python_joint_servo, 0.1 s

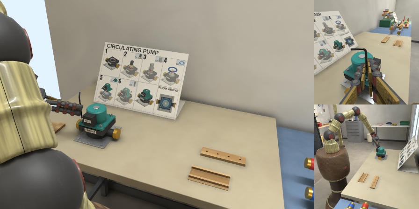R joints -72 41 23 82 -59 86 -30, 418 428 136, 69 -64 -34, -68 -73 0, 5. Torso joints 259. Base. Camera -78 -266 618, 72 49 -49, 58 -81 4
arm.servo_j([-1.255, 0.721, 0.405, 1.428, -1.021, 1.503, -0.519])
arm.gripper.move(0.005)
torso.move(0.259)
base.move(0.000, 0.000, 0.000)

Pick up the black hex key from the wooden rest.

arm.servo_j([-1.255, 0.724, 0.405, 1.425, -1.021, 1.503, -0.520])
arm.gripper.move(0.000)
